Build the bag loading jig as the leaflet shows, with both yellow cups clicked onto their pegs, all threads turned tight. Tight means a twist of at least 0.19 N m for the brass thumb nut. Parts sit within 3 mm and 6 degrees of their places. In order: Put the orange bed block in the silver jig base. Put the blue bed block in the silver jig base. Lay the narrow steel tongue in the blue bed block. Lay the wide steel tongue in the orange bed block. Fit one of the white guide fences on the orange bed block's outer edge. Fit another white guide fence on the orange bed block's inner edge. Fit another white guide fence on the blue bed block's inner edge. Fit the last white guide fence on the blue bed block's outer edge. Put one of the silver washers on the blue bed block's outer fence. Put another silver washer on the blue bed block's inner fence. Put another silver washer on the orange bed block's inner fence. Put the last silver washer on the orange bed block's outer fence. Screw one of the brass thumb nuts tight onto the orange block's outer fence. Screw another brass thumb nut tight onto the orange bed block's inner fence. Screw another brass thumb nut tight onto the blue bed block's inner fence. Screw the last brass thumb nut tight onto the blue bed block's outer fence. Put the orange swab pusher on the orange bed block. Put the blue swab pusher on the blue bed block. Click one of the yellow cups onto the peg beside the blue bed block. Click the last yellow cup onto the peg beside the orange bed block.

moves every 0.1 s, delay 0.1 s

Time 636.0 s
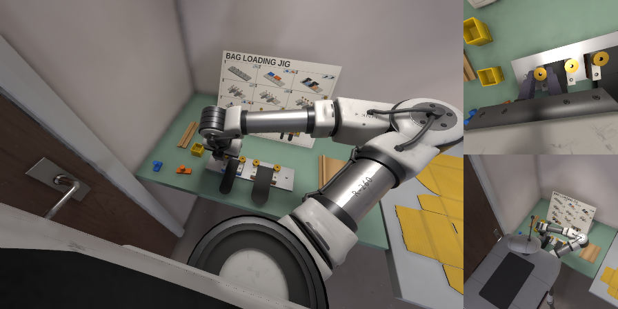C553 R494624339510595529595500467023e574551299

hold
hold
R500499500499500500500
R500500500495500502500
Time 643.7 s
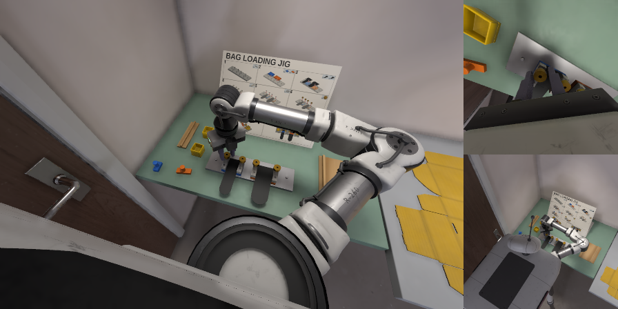C553 R494625339499600499585501553030e576570301

R500500500500484500500
hold
hold
R500500500500501500470
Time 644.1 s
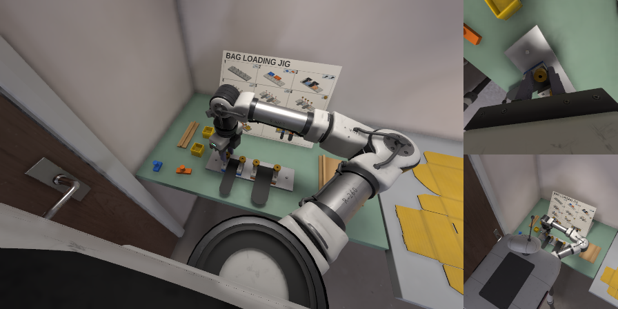C553 R494625339499600499562501579030e576571301

hold
hold
hold
hold
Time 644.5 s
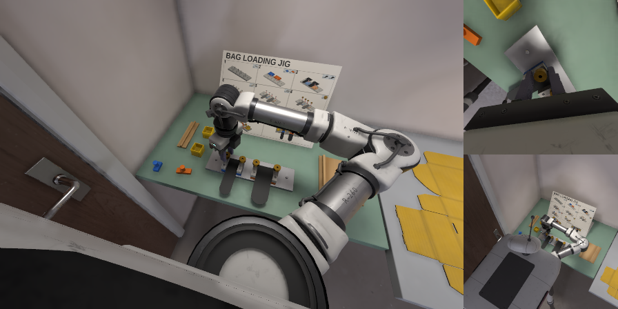C553 R494625339499600499562501578025e576571301

hold
R501500501500504500500
R501500501500524500500
R501500501500547500500
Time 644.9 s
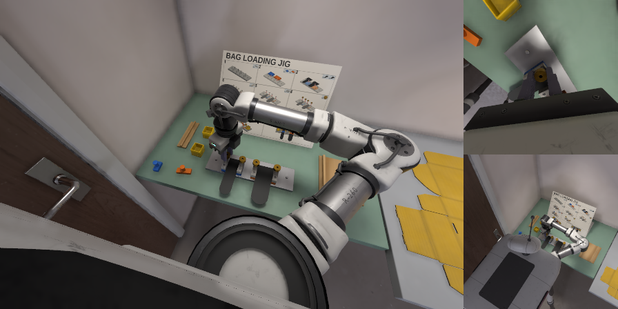C553 R494625339499600499566502575023e576571301

R500500501500560500500
R500500501500563500500e499494500
R500500501499564500500
R501500500499564500500
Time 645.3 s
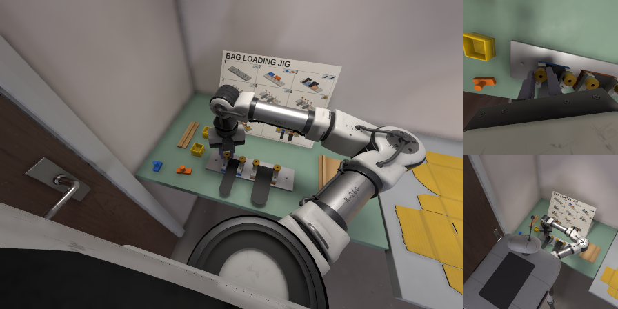C553 R494625339499600499600501504023e576569301

R501500501499564499500
R500500501500564499500e500494500
R500500501500564499500
R500500501500564499500
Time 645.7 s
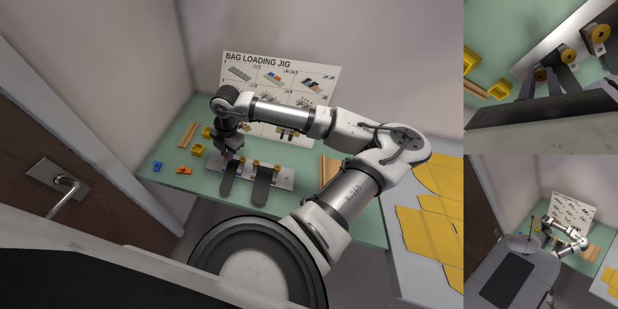C553 R494625339499600499565500424023e576566301

R500500501500563499500
R500500501499563499500
R500500500499563500500
R500500501500563500500
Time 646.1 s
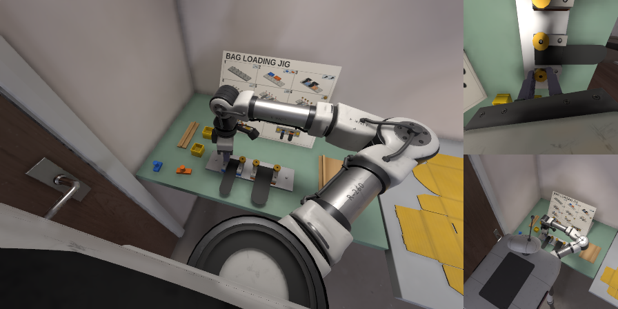C553 R494625339499600499494499400023e576562301

R500500501500563500500
R500500501499563500500
R500500501499564500500e497490500
R500500501499564500500
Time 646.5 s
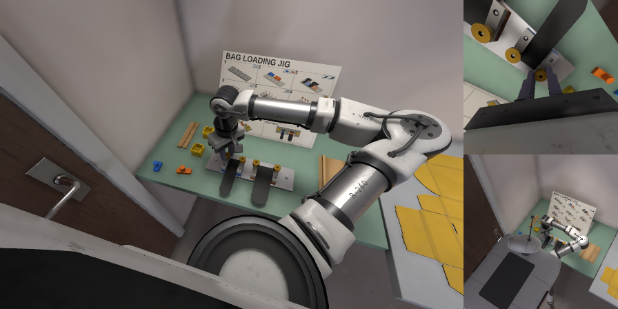C553 R494625339499600499413499451023e575558300

R500500501500563500500
R500500501499563499500
R500501501499563499500
R500501501500563499500e497488499
